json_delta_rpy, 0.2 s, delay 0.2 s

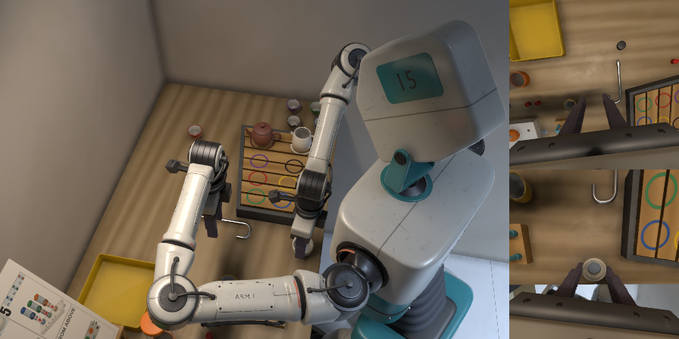R 245 66 26, 0 0 -100, 35 -94 0, 54. L 410 220 138, 0 0 -100, 52 -86 0, 41. Base. Camera -95 645 1159, 41 -47 -78, -76 -65 -1

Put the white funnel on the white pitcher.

{"right": {"position": {"x": 8.9, "y": -10.2, "z": 20.3}, "grip": 0.39}}
